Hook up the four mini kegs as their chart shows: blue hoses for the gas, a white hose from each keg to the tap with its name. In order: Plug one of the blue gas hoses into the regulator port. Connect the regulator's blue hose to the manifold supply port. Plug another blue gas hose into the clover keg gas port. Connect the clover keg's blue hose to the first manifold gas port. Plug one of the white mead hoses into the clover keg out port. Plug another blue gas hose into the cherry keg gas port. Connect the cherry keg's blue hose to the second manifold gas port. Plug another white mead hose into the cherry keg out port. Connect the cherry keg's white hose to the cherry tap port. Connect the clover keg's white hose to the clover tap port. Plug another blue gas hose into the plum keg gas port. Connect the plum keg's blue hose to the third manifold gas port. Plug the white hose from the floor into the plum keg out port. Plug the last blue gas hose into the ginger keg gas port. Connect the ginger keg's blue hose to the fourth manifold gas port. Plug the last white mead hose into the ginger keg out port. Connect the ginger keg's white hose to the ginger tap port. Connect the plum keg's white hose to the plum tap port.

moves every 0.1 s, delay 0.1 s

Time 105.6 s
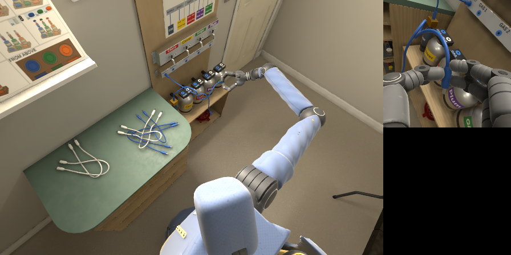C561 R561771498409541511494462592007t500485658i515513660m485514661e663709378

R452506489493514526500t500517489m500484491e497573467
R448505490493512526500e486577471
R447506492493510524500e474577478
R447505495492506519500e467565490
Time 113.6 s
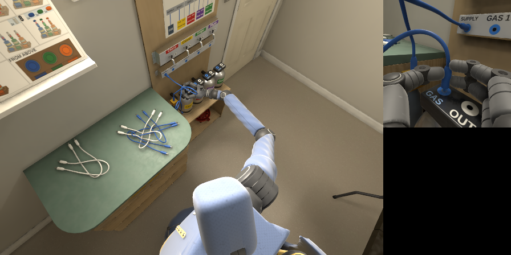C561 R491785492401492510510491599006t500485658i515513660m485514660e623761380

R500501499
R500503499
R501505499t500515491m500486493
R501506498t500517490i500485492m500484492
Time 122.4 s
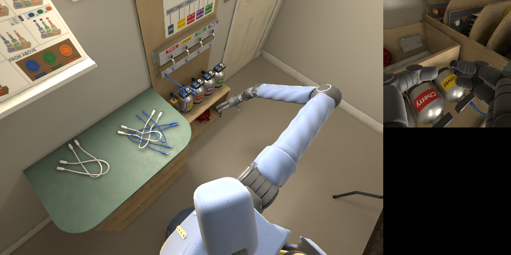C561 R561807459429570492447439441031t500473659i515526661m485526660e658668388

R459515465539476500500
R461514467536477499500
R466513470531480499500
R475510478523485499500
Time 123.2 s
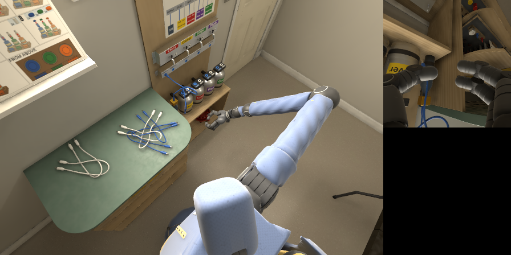C561 R540816441428569510486500401031t500473659i515526661m485526660e658670388

R500499499500500500500
hold
R499499500501500500500
R494501503503503502500
R486505507507507504500
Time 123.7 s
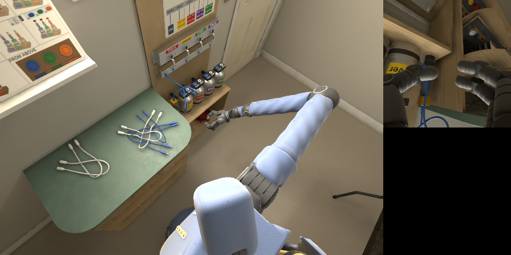C561 R539817442427568512485501401031t500473659i515526661m485526660e658672388

R474510513512513506500
R465513518516518508500
R461515520518520510500
R462515520519521510500e489580496
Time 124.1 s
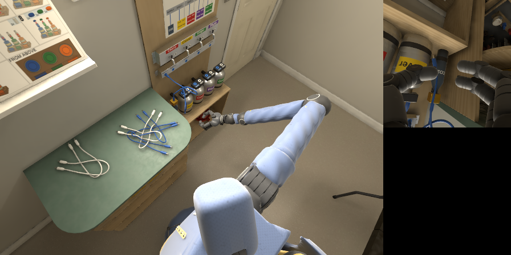C561 R526822449426555539463516408031t500473659i515526661m485526660e658692387

R464514519518520509500e480581498
R464512519518518509500e473582498
R467512515515516508500e472578494
R476509511512513506500e475564492
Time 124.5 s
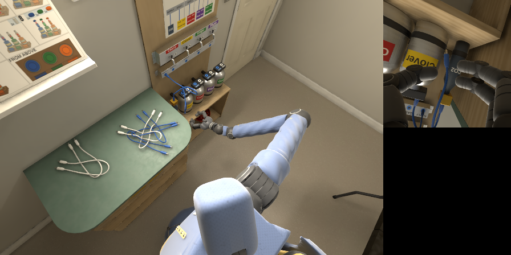C561 R512827457433534566440528425031t500473659i515526661m485526660e649722386

R483506507509510504500
R492502503505506503500
hold
R500498500501501500500
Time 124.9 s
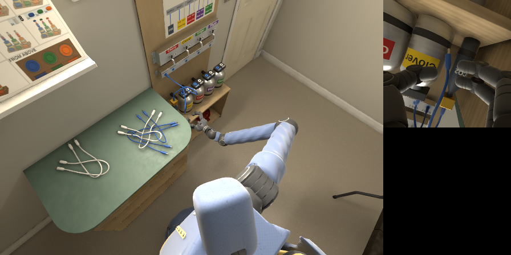C561 R508829460438526574432531433031t500473659i515526661m485526660e644735384

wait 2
R500498499
Rt500501500i500499500m500499500
R497498502
R493499506
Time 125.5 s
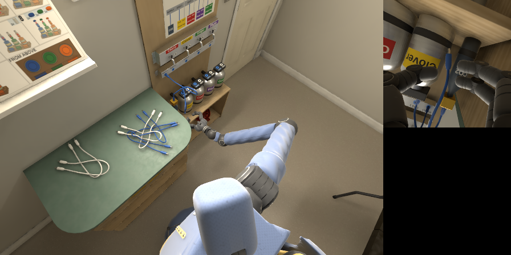C561 R508829460439526575432531433030t500473658i515526661m485525660e644735384

R488501511501500500500
R485502515
R483502518
R482502518
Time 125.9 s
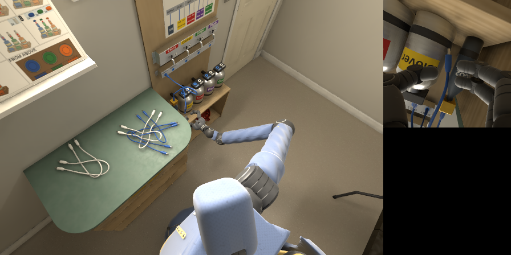C561 R504830464439526575432532434029t500474658i515525661m485525660e641739384

R485502516
R488501511
R493499506501500500500
Rt500501500i500498500m500498500
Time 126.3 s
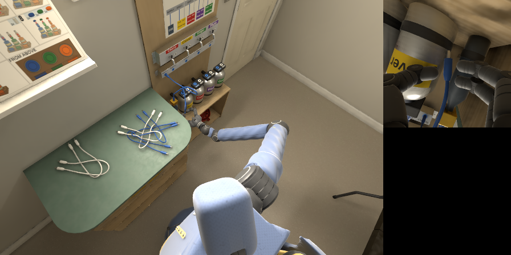C561 R497832471439526575432532434029t500474658i515525661m485525660e636743385

Rt500504500i500494500m500495500
Rt500504500m500495500
Rt500504500i500494500m500495500
Rt500503500i500494500m500495500
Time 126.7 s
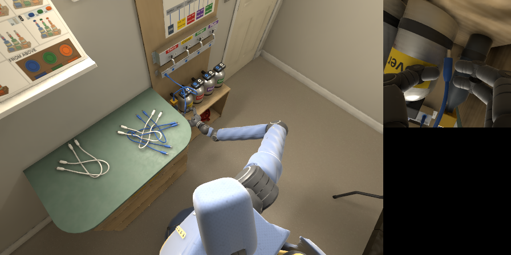C561 R496832472439525575432532434021t500477659i515520661m485520660e635744385

Rt500503500i500494500m500495500
Rt500503500i500494500m500495500
Rt500504500i500494500m500495500
Rt500504500i500494500m500495500
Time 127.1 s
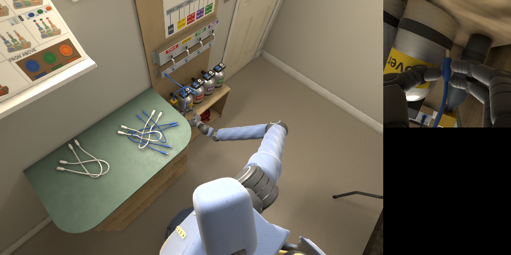C561 R496832472439525575432532434011t500480659i515513661m485515660e635744385

Rt500499500i500499499m500495500
Rt500504497i500495496m500496497
Rt500512492i500490493m500492494
Rt500518489i500486491m500488492
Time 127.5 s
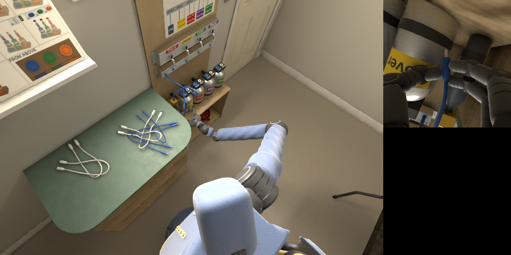C561 R496832472439525575432532434009t500481659i515512661m485512660e635744385

Rt500518490i500484491m500486492
hold
Rm500487493
Rt500515492i500486492m500489494
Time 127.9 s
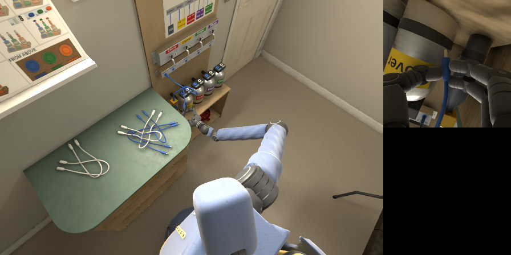C561 R496832472439525575432532434007t500482658i515512661m485511660e635744385

Rt500513493i500487493m500490495
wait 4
R499499500
hold
hold
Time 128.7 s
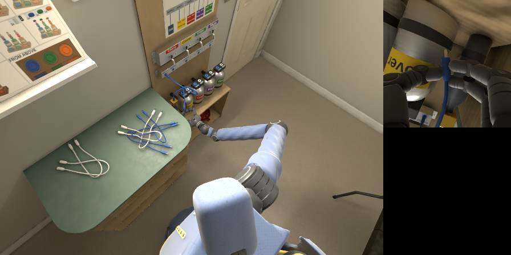C561 R496832472439525575432532434007t500482658i515512661m485511660e635744385

hold
R504497496
R509496493
R516495489
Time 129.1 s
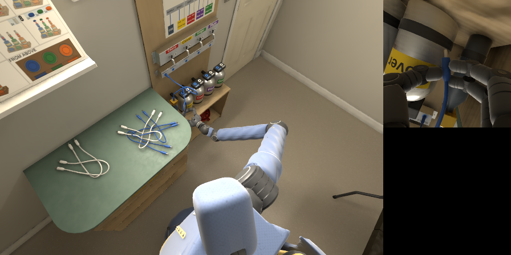C561 R497832471439525575432532434007t500482658i515512661m485511660e635744385

R522493485
R530491483501497498500
R536489484502494495500t500514492i500486493m500489494
R545485487503489491500t500516491i500485492m500488493
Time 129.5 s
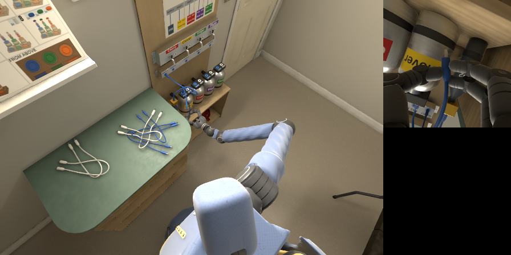C561 R508829465438526574435534432007t500482658i515512661m485511660e642737384

R550482489504483489500t500518490i500483491m500486492
R555479492507478487500t500518489i500483490
R555476495509475487500i500482490
R549468501510473488500t500518489m500485492
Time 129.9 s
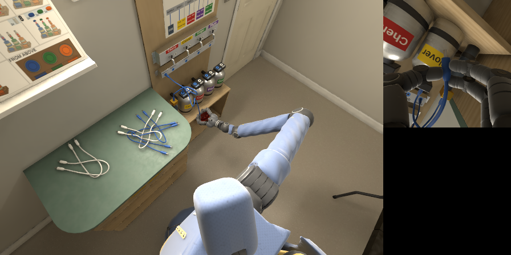C561 R528823462426532559459549423007t500482659i515512661m485511660e654712386

R539460508512472490500
R528451515515472493500
R519444519516471496500
R512439523518471499500
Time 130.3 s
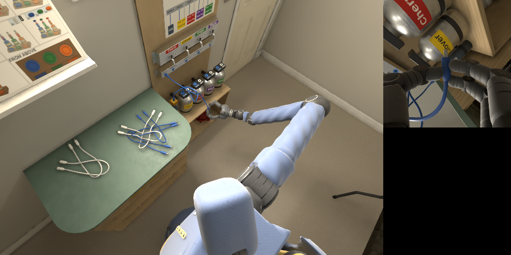C561 R543803466411532531500569428007t500482659i515512662m485511661e659683387

R508440525519472502500
R499444526520474505500
R488450526520475507500
R477459525519479509500
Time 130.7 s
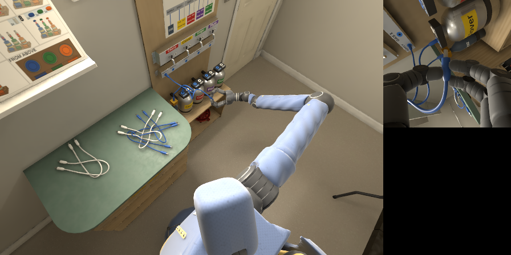C561 R542781476403522503518587454007t500482659i515512662m485511661e658683388

R470467524517483511500
R467472522515486511500
R466476521513489510500
R465479520512491509500
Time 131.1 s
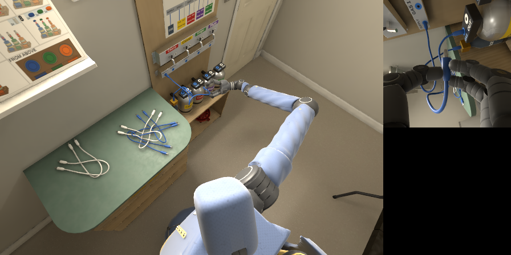C561 R530769485401509486512597477007t500482659i515512662m485511661e650700393

R461482521510493508500
R454484524508495507500e458535522
R447488524505497504500e454532524
R443491524e450527525
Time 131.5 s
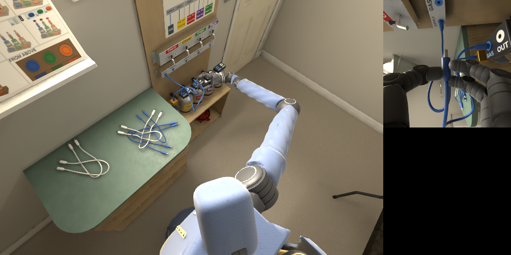C561 R511763494402500478503599489007t500482659i515512662m485511661e633713401

R444493524501500500500e447518526
R448495523e447510526
R457496522e451505523
R468496519
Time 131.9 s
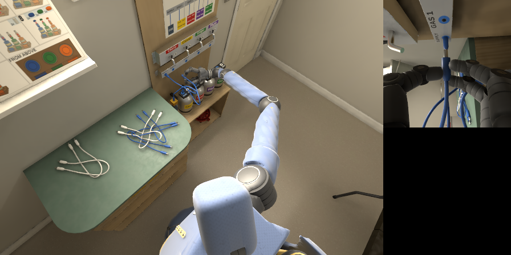C561 R489762504403499477502599489007t500482659i515512662m485511661e613718410

R479497514
R487497510
R494497505
R498498501
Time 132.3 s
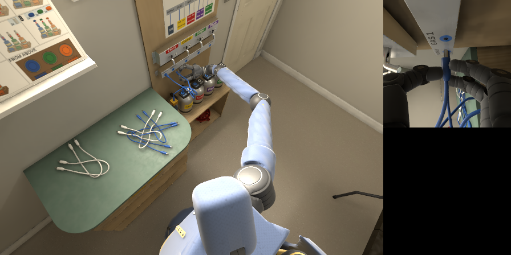C561 R483761509403500478502599489007t500482659i515512662m485511661e605718414

hold
hold
hold
hold
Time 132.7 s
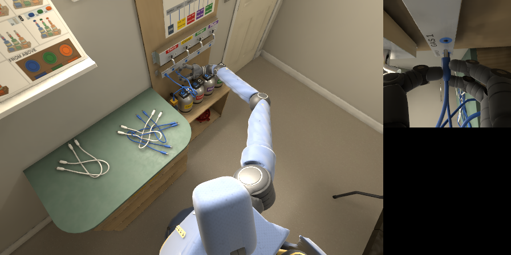C561 R482761509402500478503599489007t500482659i515512662m485511661e604718414

hold
hold
hold
hold
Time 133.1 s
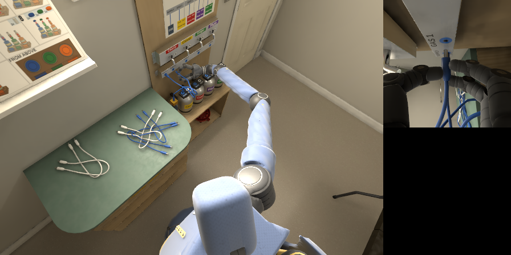C561 R482761509402500478503599489007t500482659i515512662m485511661e604718414

R497498499501501500500
R494499501501502500500
R494499502501502501500
R495499502
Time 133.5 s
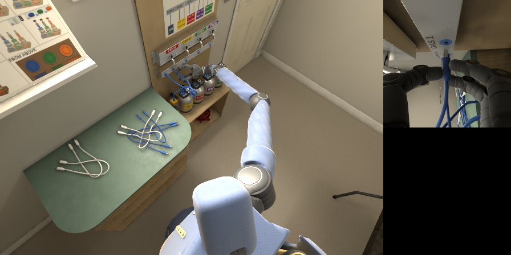C561 R481762510402500480502600490007t500482659i515512662m485511661e604719414

R497498501
hold
hold
hold
